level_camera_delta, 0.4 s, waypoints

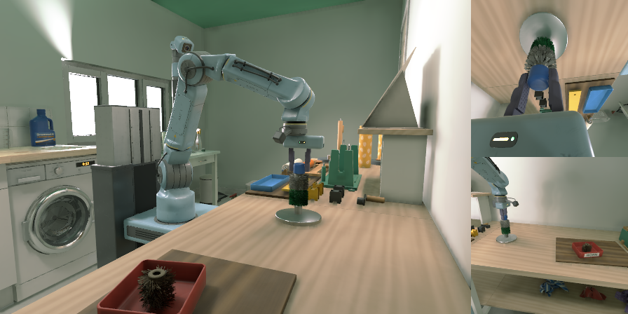R 163 121 790, -1 100 -1, -92 0 40, 31. Camera 1091, 0 12 99, 100 0 0

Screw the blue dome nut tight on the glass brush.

R510501509499596499469
